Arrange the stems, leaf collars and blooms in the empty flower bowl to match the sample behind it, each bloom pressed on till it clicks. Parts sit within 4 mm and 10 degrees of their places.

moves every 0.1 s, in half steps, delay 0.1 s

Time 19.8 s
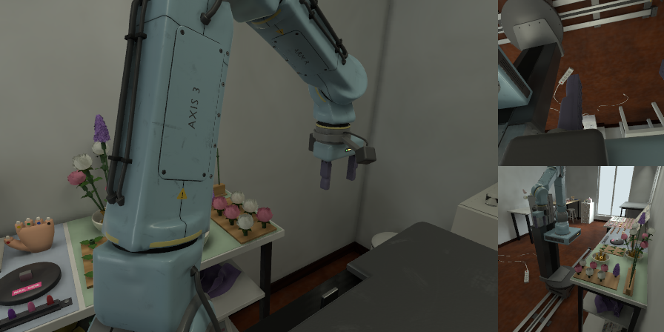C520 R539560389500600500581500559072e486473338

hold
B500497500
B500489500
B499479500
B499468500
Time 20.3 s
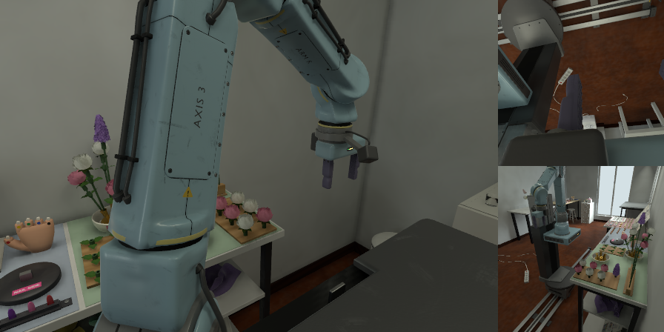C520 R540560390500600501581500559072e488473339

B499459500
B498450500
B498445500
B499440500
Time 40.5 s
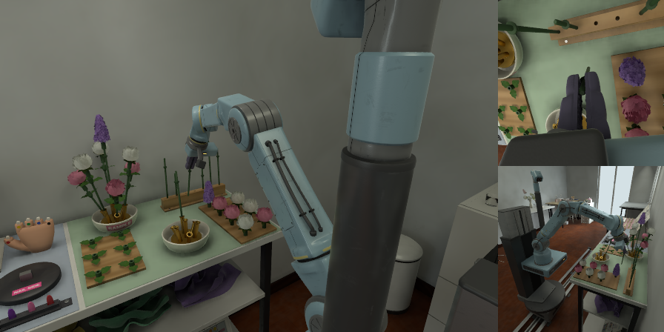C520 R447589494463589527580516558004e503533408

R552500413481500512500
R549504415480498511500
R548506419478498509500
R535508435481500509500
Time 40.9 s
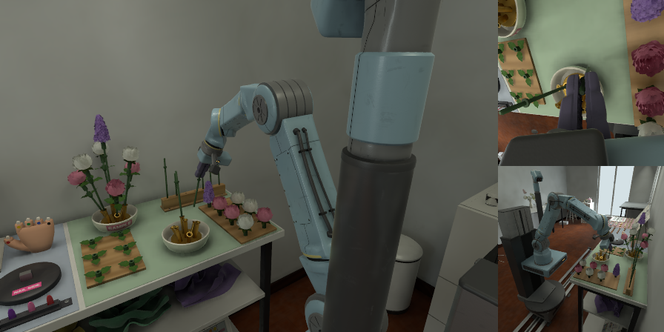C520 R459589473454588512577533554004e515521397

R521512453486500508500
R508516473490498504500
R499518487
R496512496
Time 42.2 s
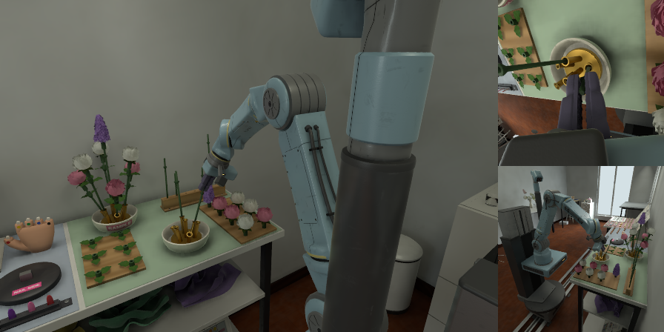C520 R462595462450587504576541551004e521518394

R497508497
hold
R500500500
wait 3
R499510496
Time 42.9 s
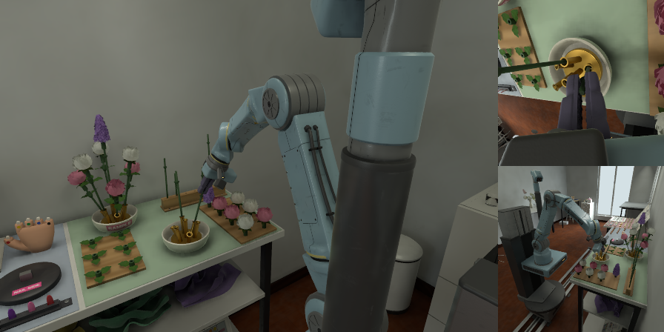C520 R462597462450587504575541551004e520518394

R495520491
R493520493
R495516494
R497512494
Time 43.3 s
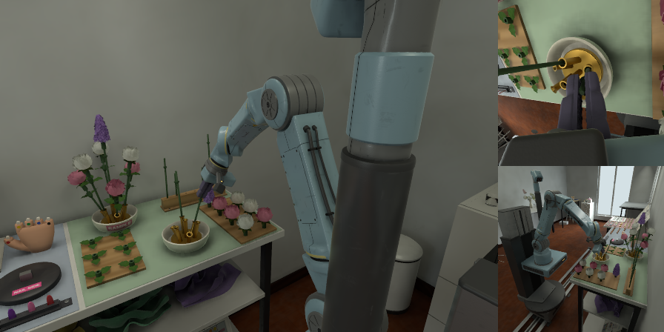C520 R461600461450587504575541551004e520518394

R499508496
R499504499
R499504499500500500517
hold
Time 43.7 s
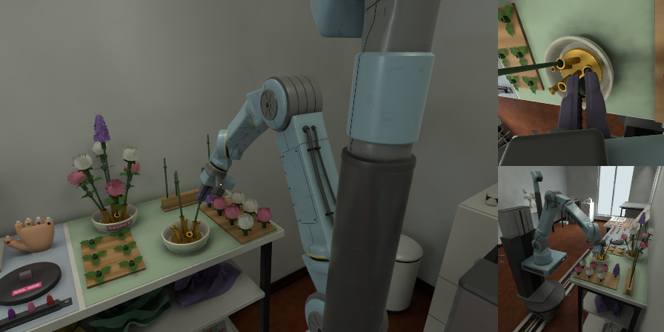C520 R461602460450587504576541551004e519519395

hold
hold
hold
hold
R503490497
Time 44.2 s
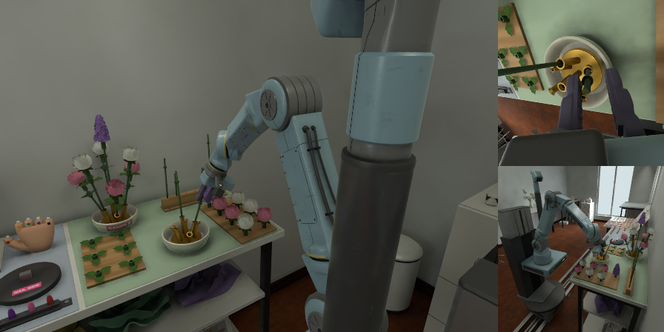C520 R461602460450587504575541551023e519519395

R507478493
R516466491
R521464494
R524468508503498500500
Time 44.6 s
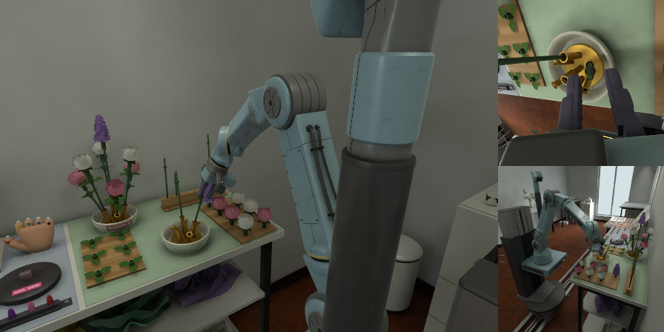C520 R462599459450587504575541551023e521517392

R518480527508496500500
R514488556514492500500
R516490581521490502500
R517492597524488502500
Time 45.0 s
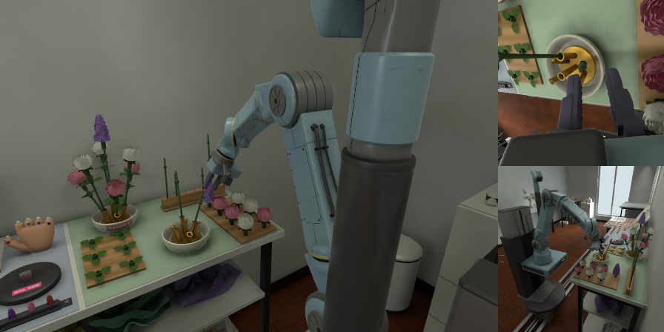C520 R466593464450586508574538556023e523517392

R515492601525486501500
R514494602528486501500
R514496602528488501500
R512494604527488499500
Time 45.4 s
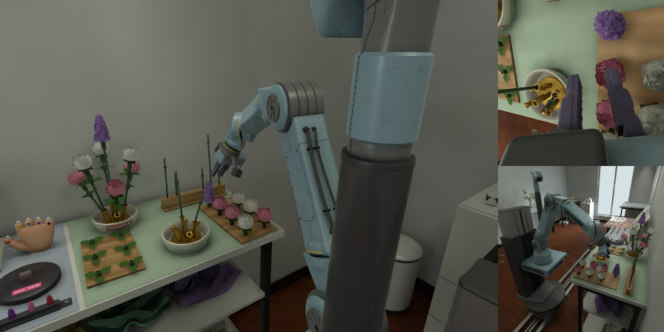C520 R470591486448583519567527569023e523522404

R512496607528488498500
R511498605528488498500
R508498596526490498500
R506502582523492498500
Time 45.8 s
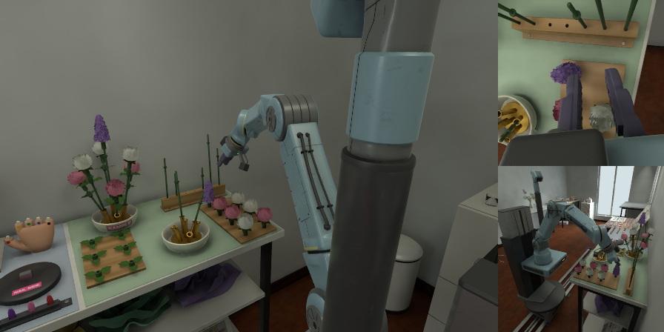C520 R473590509446579530560511579023e523531417

R499504561516494499500
R492508538508496500500
R488512519
R491506508
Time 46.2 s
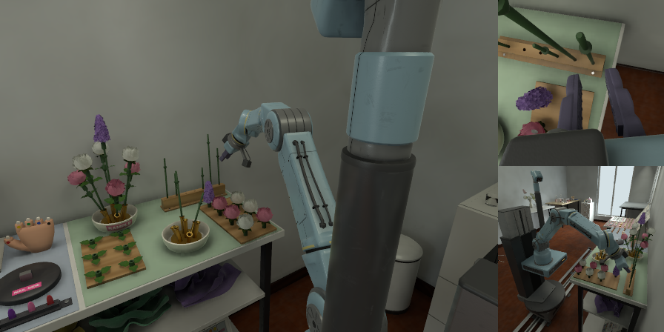C520 R473591522446576536556501583023e523540427

hold
hold
hold
R490510507
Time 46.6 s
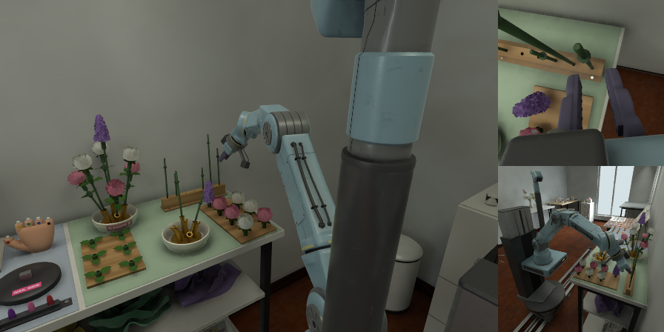C520 R472592524445575537556500583023e522541428

R480518514501500499500
R480522516
R485516514
R491512514
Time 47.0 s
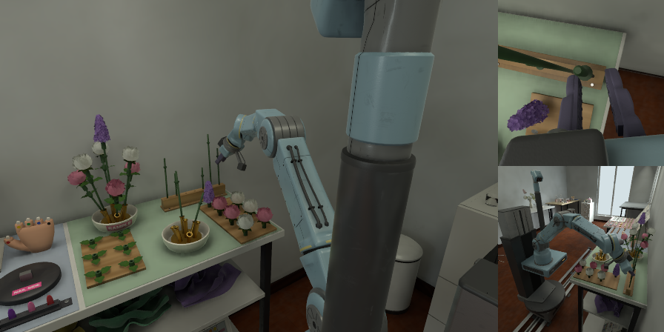C520 R469595527446575537556499583023e520544430

R494508508
R497504506
R497504503
R497502503
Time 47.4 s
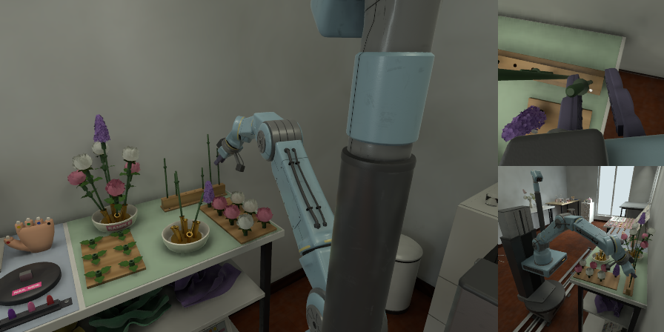C520 R467597528446575537556499583023e519547432

R499500501
hold
R500500500500500500477
R500500500
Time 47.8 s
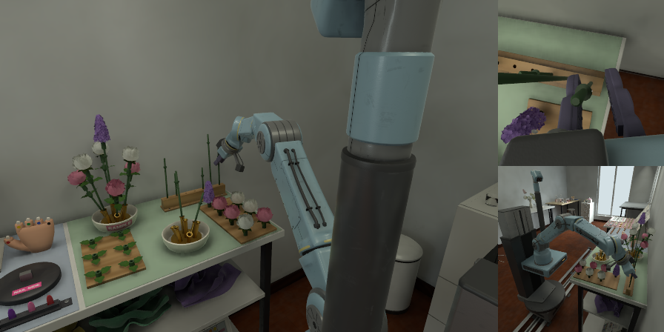C520 R467597529446575537556499583023e518548432

hold
hold
hold
hold
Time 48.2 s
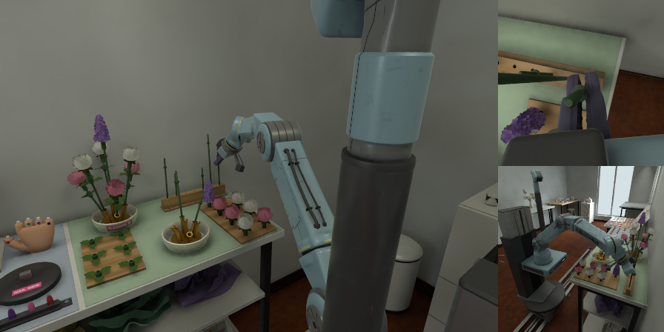C520 R467597529446575537556499583005e518548432

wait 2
R500482500
R500460500
R499446499
R500444497
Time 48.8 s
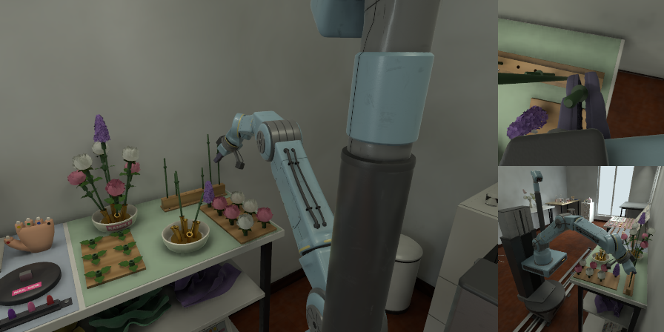C520 R467593529446575537556499583004e518547432

R505454487
R514466474500496503500e509466472
R522474447500492506500
R529472423501490507500
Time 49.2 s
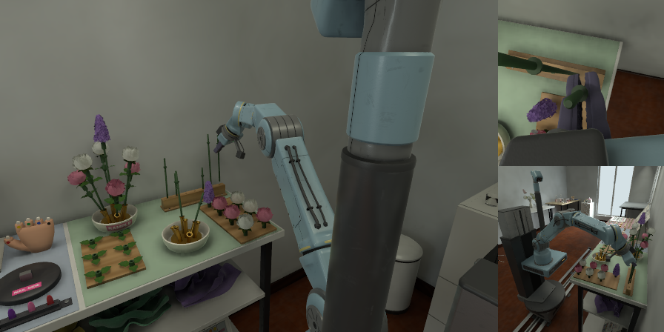C520 R468583526445575537555500584005e519543429

R530472406501490507500
R523478402500488506500
R517482399500486506500
R515482396501486507500
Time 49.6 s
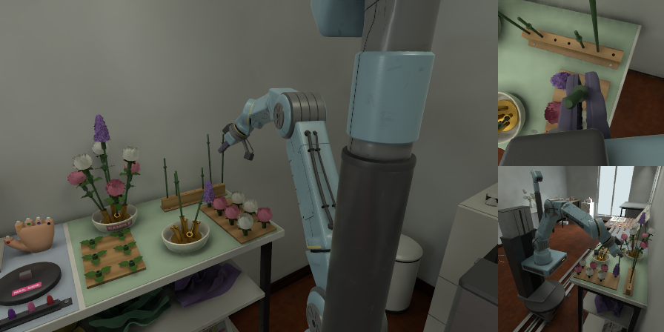C520 R474578507438571533548501587005e528527413

R509486393500486508500
R503490393500486508500
R498494395503486509500
R493496394503488509500
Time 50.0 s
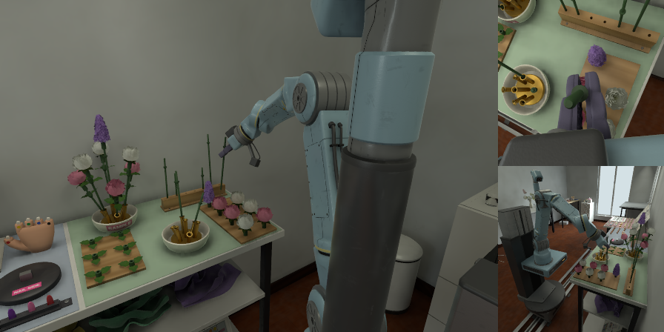C520 R476575487432568528541503591005e536516396

R488498396500488508500
R482500396500486508500
R476506399503488509500
R473510407503490509500
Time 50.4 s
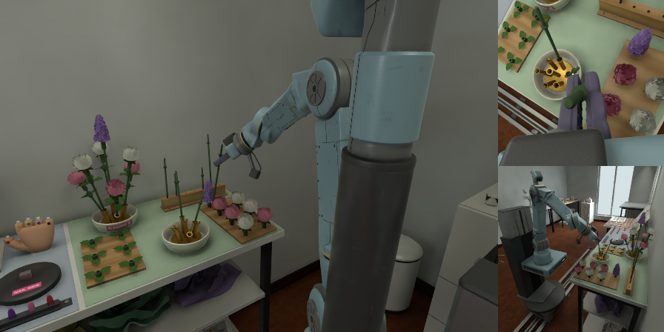C520 R474574461425562522531504595005e539510379

R474514428500490506500
R478516450500492503500
R485518475
R493520493
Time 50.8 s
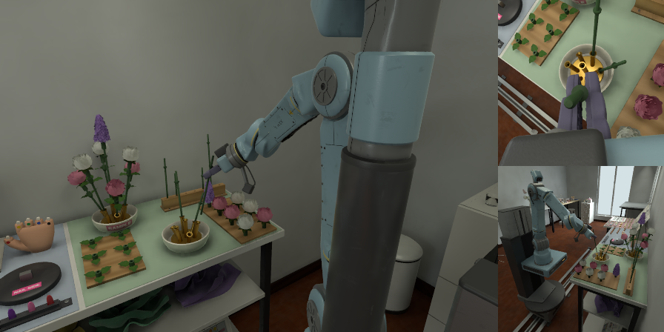C520 R468577444421558517524504597005e539508370

R497514500
hold
hold
hold
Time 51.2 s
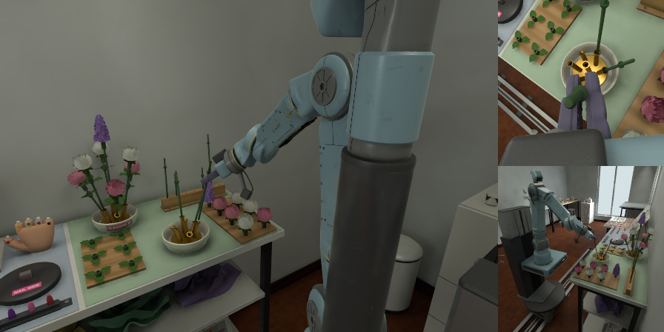C520 R467580443421558517524504597005e539509371

hold
R497502500
R497506500
R497512500
R497516500
R494516500
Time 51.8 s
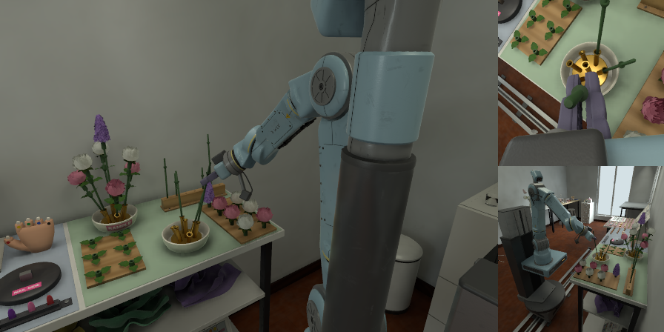C520 R467581443421558517524504597005e538509372

R496514498
R497508500
hold
hold
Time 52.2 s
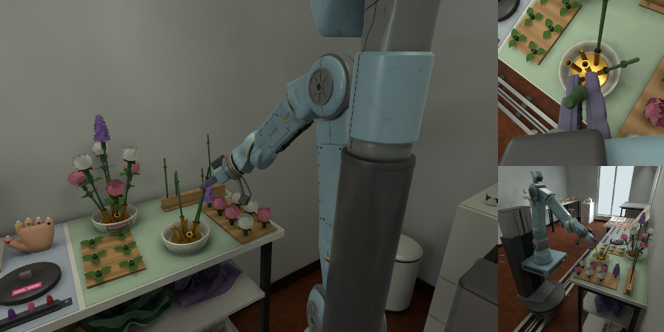C520 R466584443421558517524504597005e538509374

hold
R497520500
R493536501
R490538501
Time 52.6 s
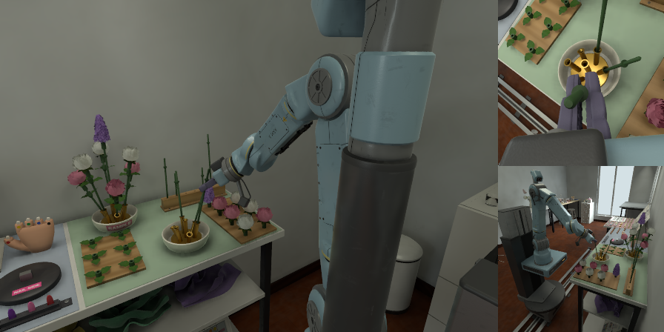C520 R465587443421558517524504597005e538509375

R494532500
R496524501
R497516500
R499508499
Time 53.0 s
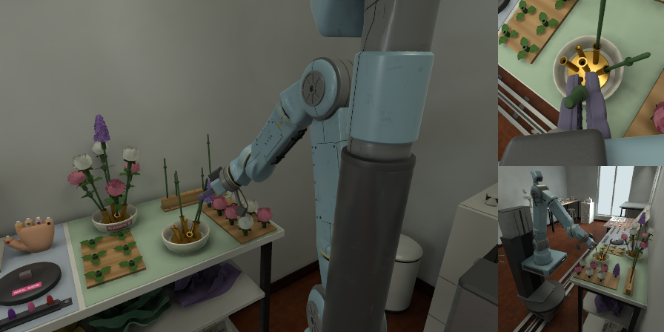C520 R464593444421558517524504597005e536511381

R499506501500500500517
hold
hold
hold
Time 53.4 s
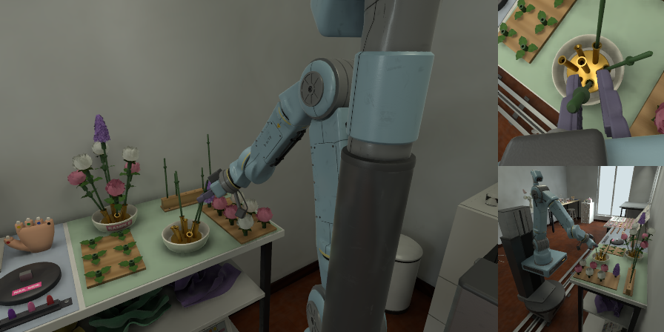C520 R464594444420558517524504597022e536511382

hold
hold
R509494492
R520488486
R539478486
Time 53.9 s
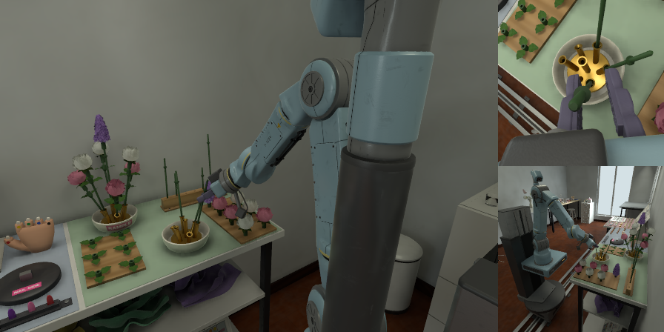C520 R464594443420558517524504597023e536511381

R551472490
R552470500500496494500
R543476517500494489500
R525482548501492483500
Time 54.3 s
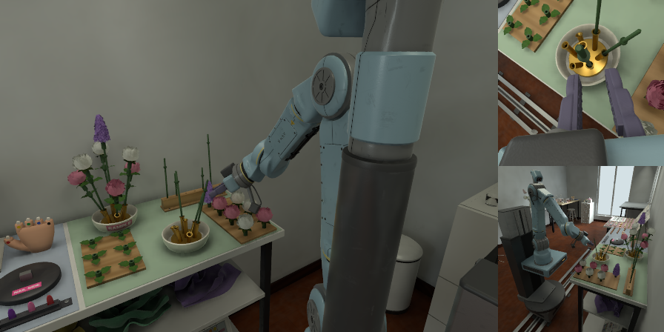C520 R474588441421559517523503597023e539509373

R505490572501490480500
R480498590498490480500
R463500592498490483500
R449502592500492486500
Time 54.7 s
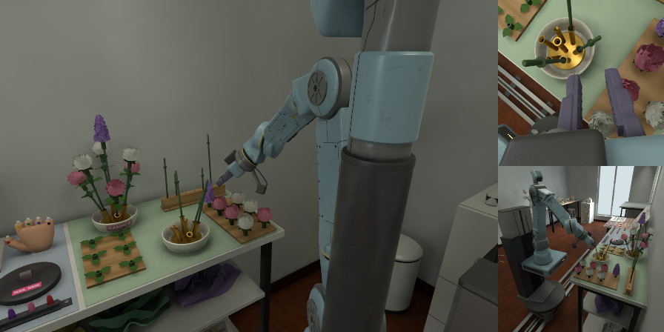C520 R476585455429570511517501599023e538511383

R441504586502494487500
R431504581500494489500
R425508575500494492500
R418508571500496494500
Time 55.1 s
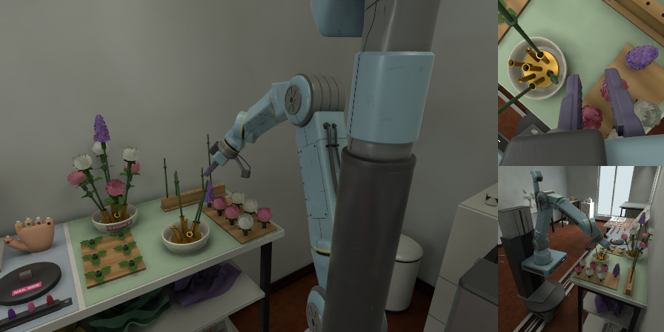C520 R463586474436577507511500599023e530520402

R416508565500498494500
R412510561500498494500
R411510551500498497500
R424510536501498499500
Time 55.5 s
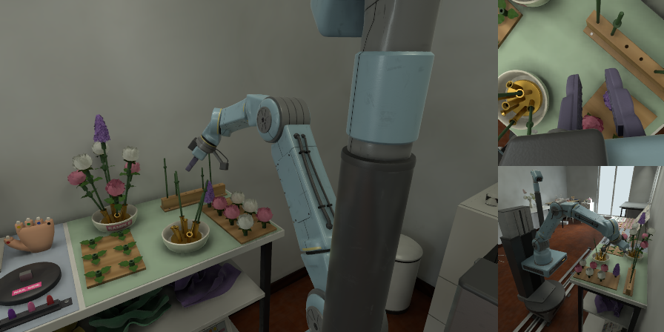C520 R445588489440580505508500600023e516533417

R438510525
R457510513
R474512505
R487508501500500500500
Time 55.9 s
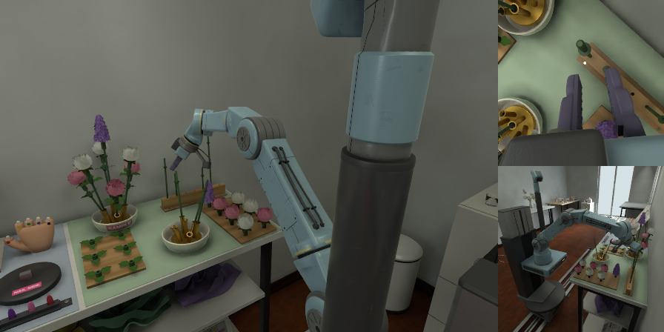C520 R432591495441581505507500600023e506544424

hold
hold
hold
R490510501
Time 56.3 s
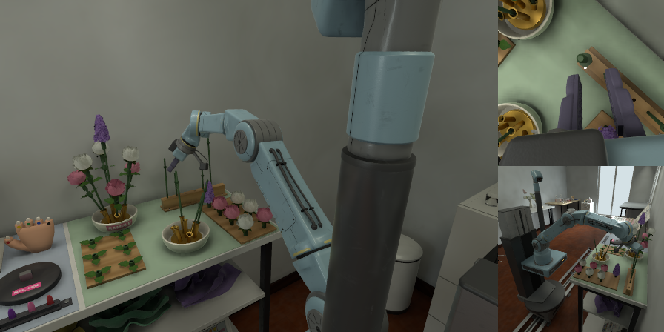C520 R430592495441581505507500600023e505546425

R479520504
R474524505
R480518505
R489514505
